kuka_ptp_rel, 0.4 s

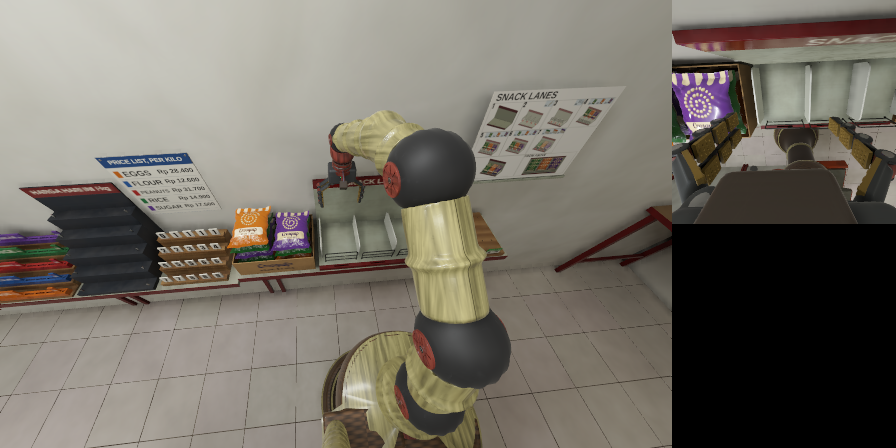R joints -10 16 25 80 1 59 10, 642 106 1141, 0 1 -100, -1 -100 -1, 132. Torso joints 306. Base. Head -6 53. Camera 53 184 1790, 60 -6 -80, -10 -100 0

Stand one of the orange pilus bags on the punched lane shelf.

PTP_REL {A1 0.09, A2 -0.02, A3 0.00, A4 0.03, A5 0.04, A6 -0.01, A7 -0.11}
SET_base({forward 0.1, left 112.8, turn_left -0.01})
